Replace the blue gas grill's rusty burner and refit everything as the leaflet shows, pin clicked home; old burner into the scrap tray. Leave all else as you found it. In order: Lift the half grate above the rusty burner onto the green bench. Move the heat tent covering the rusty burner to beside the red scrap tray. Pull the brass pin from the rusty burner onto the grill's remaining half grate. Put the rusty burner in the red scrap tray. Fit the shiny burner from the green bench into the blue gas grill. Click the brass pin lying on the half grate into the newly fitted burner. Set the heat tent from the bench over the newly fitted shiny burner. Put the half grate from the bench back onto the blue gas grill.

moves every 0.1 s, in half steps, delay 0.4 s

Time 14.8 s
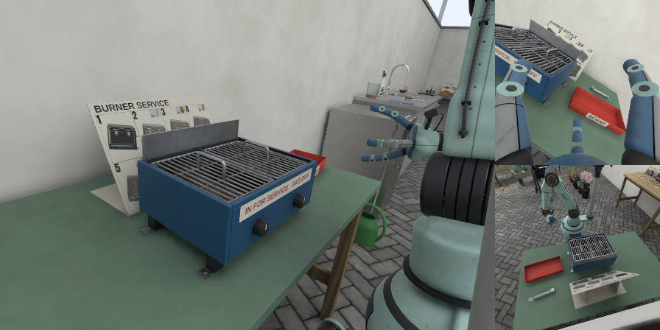C521 R585541429407507537537504593142t500418647i571541647m429541647e609458392

hold
B501498500
B503493502
B507486504
B510479505
B513474506
B515470507
B516468508
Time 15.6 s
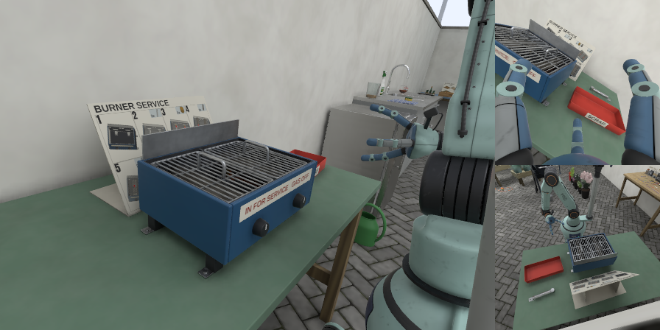C521 R585540431407506536537504593142t500418647i571541647m429541647e610458395

B516467508
B515469507
B514471507
B512475506
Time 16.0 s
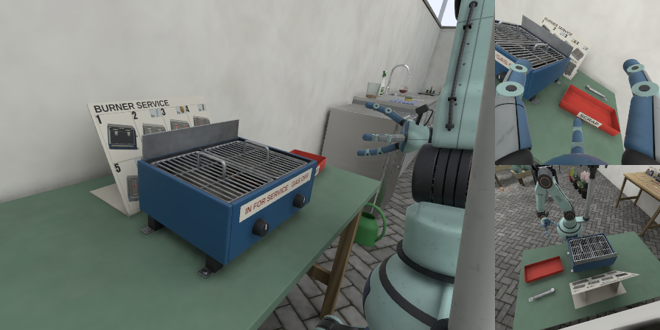C521 R587541443406507535535504594142t500418647i571541647m429541647e612458405

B510480505
B507486503
hold
hold
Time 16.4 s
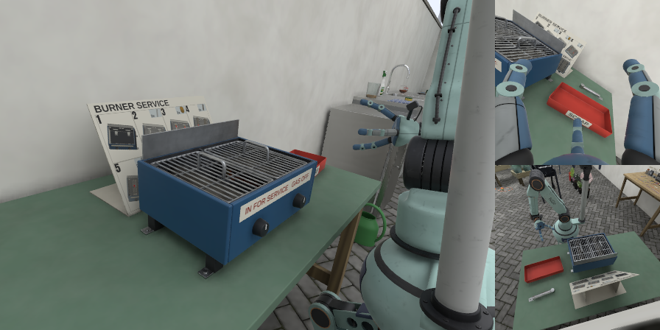C521 R590541460406507532533504594142t500418647i571541647m429541647e615458424

hold
hold
hold
hold
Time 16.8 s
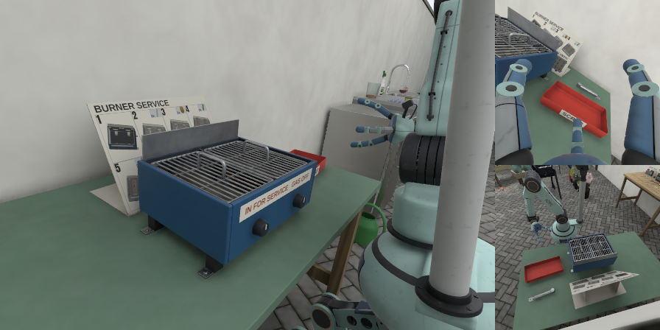C521 R590541463405507532532504595142t500418647i571541647m429541647e616458428

hold
R482496505494496494500t500508500i493496500m507496500
R460492512487492487500t500512500i490494500m510494500
R436488511480486480500t500511500i490495500m510495500
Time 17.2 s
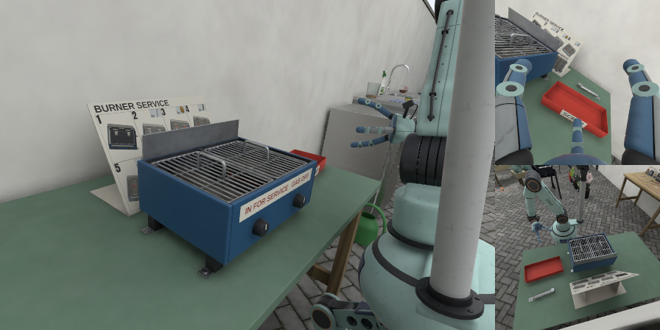C521 R590541463405507532532504595142t500418647i571541647m429541647e616458428

R422484506474482474500t500508499i491495499m509495499
R414482504472482468500t500506500i491495500m509495500
R408480503471482466500t500505500i491494500m509494500
R403478501470482462500t500506500i490494500m510494500
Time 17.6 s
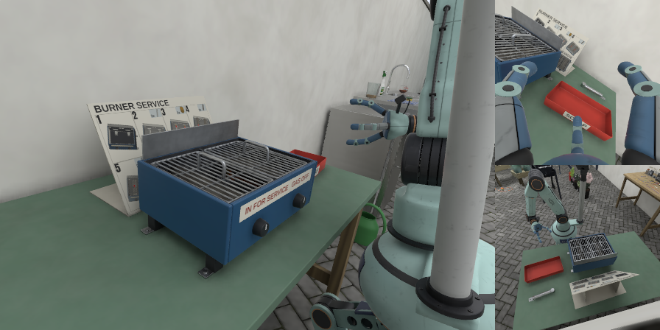C521 R584540465405515527528509595129t500428647i563536647m437536647e610456425

R406480499475484462500t500507500i490494500m510494500
R405478498478486459500t500508500i490494500m510494500
R401474495479488457500t500508500i490494500m510494500
R401470488483492456500t500508500i490494500m510494500
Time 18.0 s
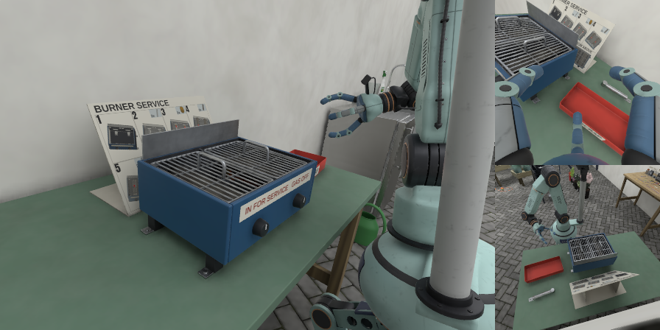C521 R564536465409541506518525595107t500435647i552530647m448530647e592451408

R406466480489496454500t500508500i490494500m510494500
R411458467496506454500t500509500i489494500m511494500
R418450456505516456500t500511500i489494500m511494500
R437444441513524465500t500512500i495497500m505497500
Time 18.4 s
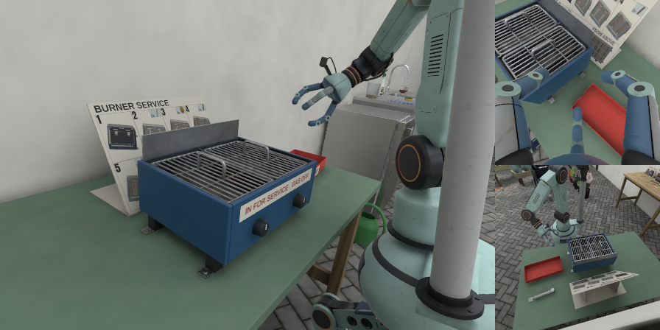C521 R540531462430570486519537591079t500446647i539522647m461522647e589449393

R456444433519530474500t500512500i495497500m505497500
R470442429522534483500t500512500
R479446432521534491500t500503499i493497498m506496498
R484448432518534495500t500512496i482490493m518490493
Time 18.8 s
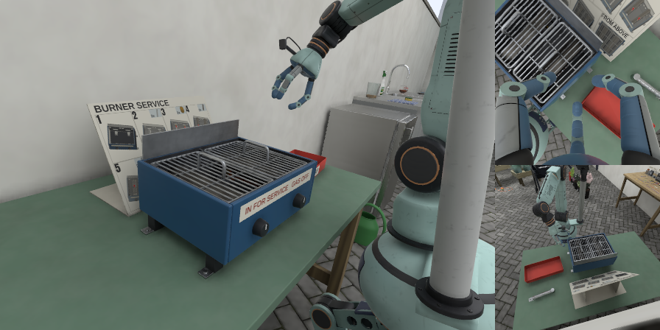C521 R523521452455589493538526589053t500459647i527516647m473516647e598448385

R483452434518532498500t500504499i495497498m505497498
R482460447514524500500t500512497i490494495m511494495
R483470463508514502500t500498502i510505503m491506503
R488484482503508501500i509505504
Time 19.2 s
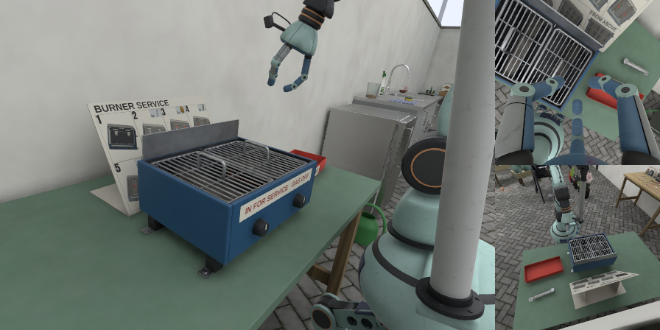C521 R519510437466592517562508578035t500469646i520512645m480511645e616449384

Rm490506504
R500502500498500501500
hold
hold
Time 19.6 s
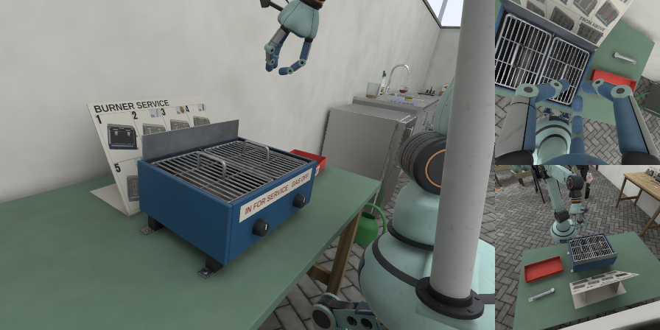C521 R516503429469590529571502570032t500474646i520511645m481511645e620450392

R500500500
hold
hold
R500504500
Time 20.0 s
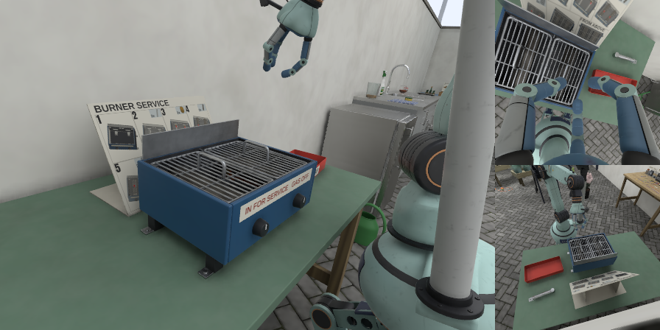C521 R516503429468591528571503570039t500472646i524514647m476514646e620450392

R500514500e498512501
R500528500e498528504
R500538500e499540506
R498548501e497544507
R498552501e498544508
R498548501e499544510
R500540500e499544510
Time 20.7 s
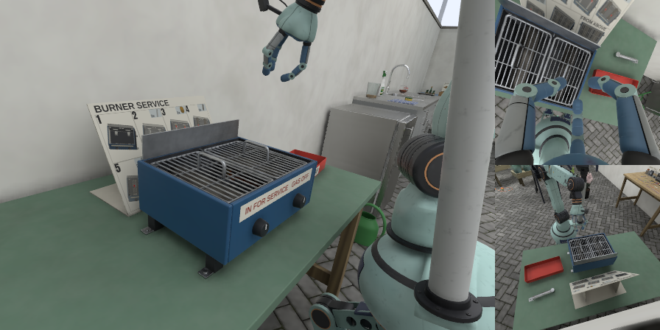C521 R516508429469591528571503570039t500472646i524514647m476514646e620455393

R500538500e499544510
R498540501e499544513
R500540500e499546513
R500538500e500548514
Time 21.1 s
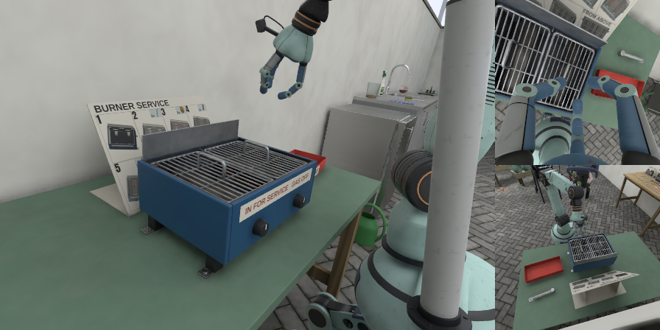C521 R516517429468591528572503570039t500472646i524514647m476514646e620462394

R500536500e500546514
R502538499e502546513
R502536499e503544515
R502534499e502544513
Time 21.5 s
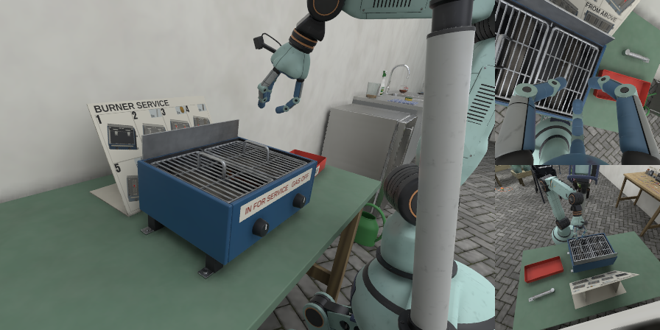C521 R516526429468591528572503570039t500472646i524514647m476514646e620472396

R502526499e502540513
R501516497e501524509
hold
R500502500
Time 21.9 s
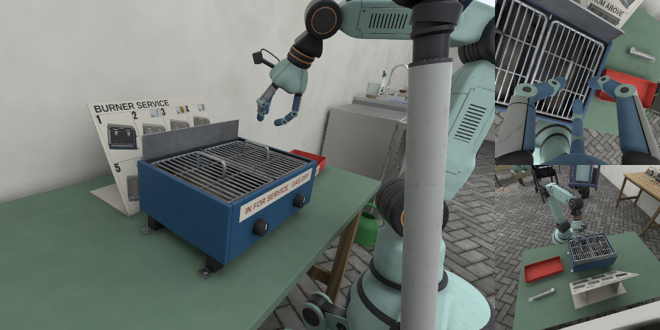C521 R516535429468591528571503570039t500472646i524514647m476514646e621482399

hold
hold
hold
R491518494498500501500
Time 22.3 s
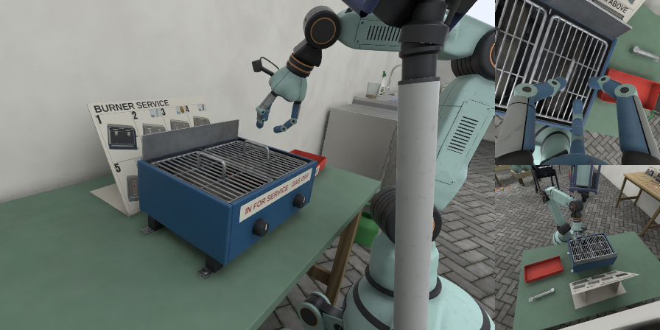C521 R516538429468591528571503570039t500472646i524514647m476514646e621488401

R481538489496502501500
R480552494
R486558504498500501500t500505500i495497500m504498500
R493552507
R493542504m504497500
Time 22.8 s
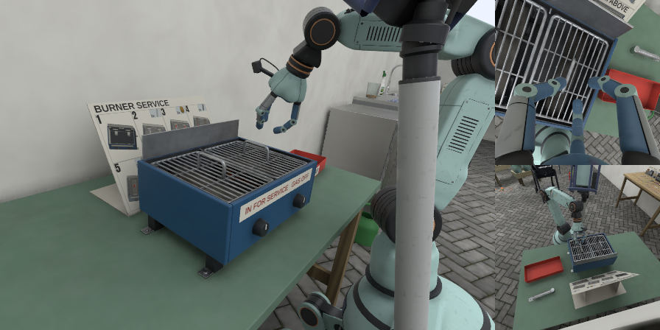C521 R515541428468591527572504570039t500472646i524514647m476514646e620487402

R494530502t500503499i495497498m504497499
R496520501t500509497i488493494m511493495
Rt500503499i496498498m503498499
Rt500499501i503502501m498501501
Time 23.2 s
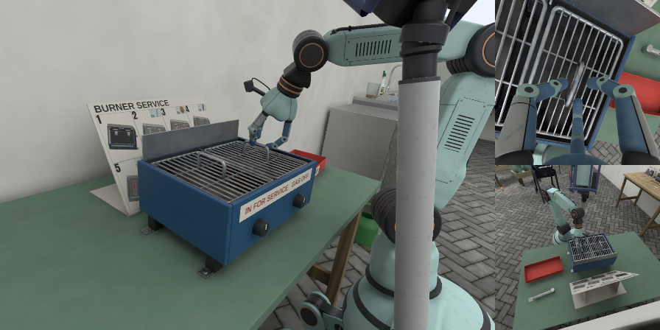C521 R512553428468591527572505569032t500476646i520511647m479513646e616486400

R500500500t500500502i501501503m499501503
hold
Rt500504501m503498501
Rt500505500i496498500m504497500
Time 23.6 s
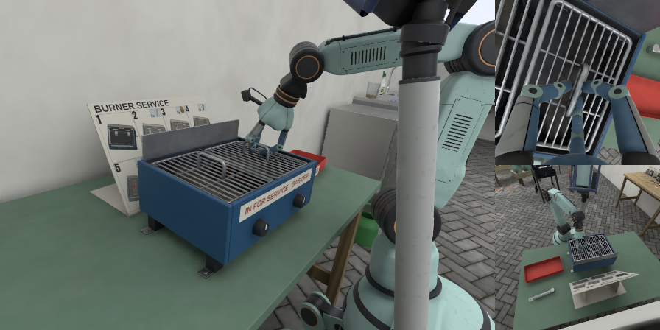C521 R511556429468591527572505569016t500482645i512507643m486508644e615486400

Rt500505500i496498500m505497500
Rt500506500i496498500m505497500
Rt500505500i496498500m505497500
Rt500505500i496497500m505497500
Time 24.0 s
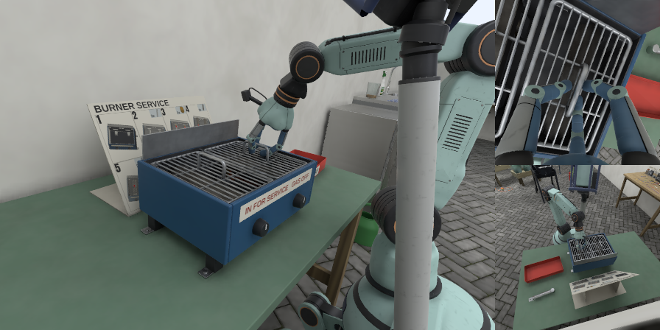C521 R511556429468591527572505569017t500483647i514508646m485509647e615486400

Rt500505500i496497500m505497500
Rt500505500i496497500m505497500
Rt500502499i498499499m503499498
Rt500505497i494497497m507496496
